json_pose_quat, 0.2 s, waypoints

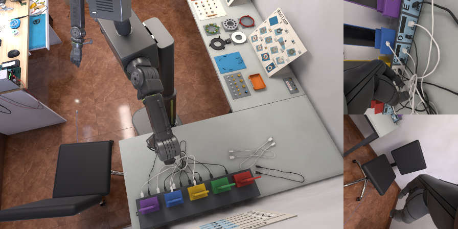R 337 -340 1039, 39 -18 -90, 42 91 0, 15, tips 13 20 105, 13 59 105, 6 37 62, -8 34 55, -18 33 50. L 100 493 878, -55 20 -81, -36 -93 0, 3, tips 12 -27 105, 13 -47 105, 6 -38 53, -8 -36 47, -19 -35 43. Base. Camera 199 667 2103, -18 -33 -93, -86 50 -1
{"right": {"position": [0.337, -0.340, 1.039], "rotation": [0.215, 0.211, 0.952, -0.046], "gripper": 0.015, "thumb": [0.013, 0.020, 0.105], "index": [0.013, 0.059, 0.105], "middle": [0.006, 0.037, 0.062], "ring": [-0.008, 0.034, 0.055], "little": [-0.018, 0.033, 0.050]}, "left": {"position": [0.100, 0.493, 0.878], "rotation": [0.053, -0.935, 0.173, 0.304], "gripper": 0.003, "thumb": [0.012, -0.027, 0.105], "index": [0.013, -0.047, 0.105], "middle": [0.006, -0.038, 0.053], "ring": [-0.008, -0.036, 0.047], "little": [-0.019, -0.035, 0.043]}, "base": [0.000, 0.000, 0.000]}

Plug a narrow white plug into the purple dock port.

{"right": {"middle": [0.006, 0.036, 0.061], "little": [-0.018, 0.033, 0.049]}, "left": {"position": [0.147, 0.503, 0.887], "rotation": [0.099, -0.897, 0.315, 0.293], "gripper": 0.000, "thumb": [0.014, -0.039, 0.101], "index": [0.015, -0.035, 0.101], "little": [-0.018, -0.035, 0.043]}}
